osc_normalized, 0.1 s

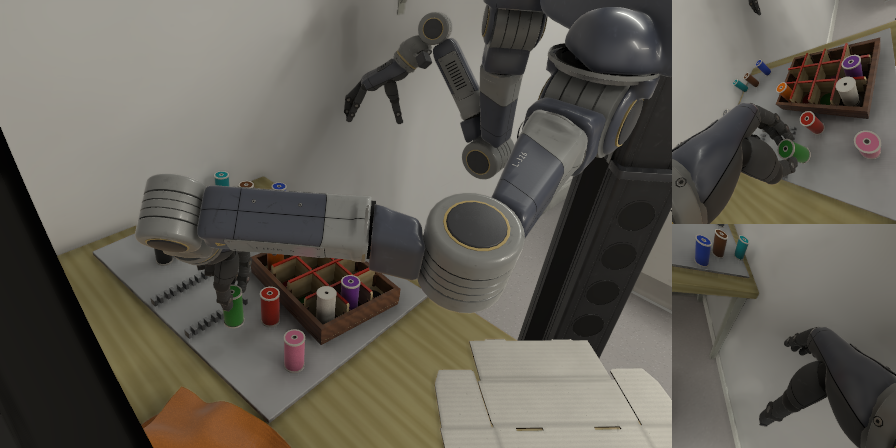R 325 -315 112, 0 0 -100, 100 0 0, 96, tips 15 -12 123, 21 106 124, 4 106 125, -13 107 122, -28 104 102. L 534 304 102, 1 0 -100, 9 100 0, 22, tips 15 -28 124, 24 -64 125, 6 -65 125, -10 -40 62, -21 -40 55. Base. Camera 384 872 627, 1 -82 -57, -100 -5 5

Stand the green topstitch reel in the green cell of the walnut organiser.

[0.000, 0.000, 0.000, 0.000, 0.000, 0.000, -1.00, 0.000, 0.000, 0.000, 0.000, 0.000, 0.000, 0.000, 0.000, 0.000, 0.000, 0.000, 0.000, 0.000, 0.000, 0.000, -0.090, -0.074, 0.050, 0.000, 0.000, 0.000, 0.85, 0.000, 0.000, 0.000, 0.000, 0.000, 0.000, 0.000, 0.000, 0.000, 0.000, 0.000, -0.011, -0.003, 0.001, -0.009, 0.000, 0.000, 0.000]
